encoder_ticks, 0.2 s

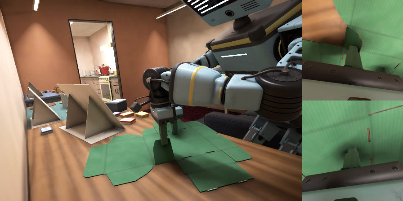R joints 101 9 -85 88 72 -91 78, 477 18 15, 0 0 -100, 0 -100 0, 0. L joints 97 31 -66 86 70 -101 50, 570 188 67, -1 1 -100, 1 -100 -1, 0. Torso joints 376. Base. Camera 694 713 321, -18 -96 -21, -97 20 -11
3197,2154,1079,3054,2868,1011,2937,0,3157,2398,1300,3025,2848,897,2615,0,376,0,0,2048

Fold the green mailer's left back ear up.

3192,2153,1074,3048,2864,1018,2933,0,3144,2365,1281,3003,2830,923,2628,0,376,0,0,2048
